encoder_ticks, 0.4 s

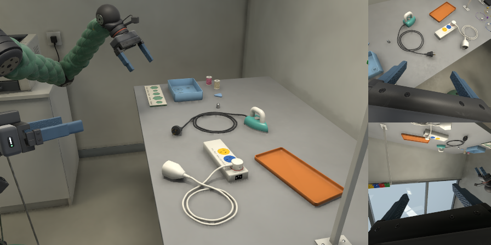R joints 24 11 -9 143 -121 75 -22, 578 -30 322, 49 87 -7, -84 45 -29, 110. L joints -38 53 72 143 -98 89 9, 410 574 259, 63 -6 -77, -15 -99 -4, 110. Torso joints 542. Camera 1001 -460 610, -33 83 -46, 93 37 0
2318,2171,1941,3674,666,2896,1793,110,1612,2655,2863,3674,935,3066,2150,110,542

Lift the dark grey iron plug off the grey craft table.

2318,2171,1941,3674,667,2896,1793,110,1689,2691,2731,3653,893,3094,2048,110,542
